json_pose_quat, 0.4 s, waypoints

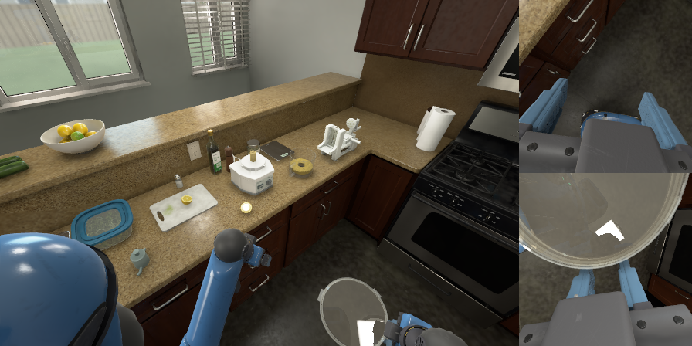R 415 -190 1108, 41 3 -91, 91 -10 40, 33. L 449 219 1135, 47 1 -88, 2 -100 0, 94. Base. Head 25 38. Camera 108 36 1767, 71 33 -62, 42 -91 0
{"right": {"position": [0.415, -0.190, 1.108], "rotation": [0.127, 0.724, 0.657, 0.166], "gripper": 0.033}, "left": {"position": [0.449, 0.219, 1.135], "rotation": [0.002, -0.970, -0.008, -0.243], "gripper": 0.094}, "base": [0.000, 0.000, 0.000], "head": [0.437, 0.663]}

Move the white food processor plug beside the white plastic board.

{"right": {"position": [0.416, -0.190, 1.109], "rotation": [0.126, 0.724, 0.657, 0.167], "gripper": 0.002}, "left": {"position": [0.450, 0.220, 1.135]}, "base": [0.078, -0.023, 0.074], "head": [0.435, 0.663]}
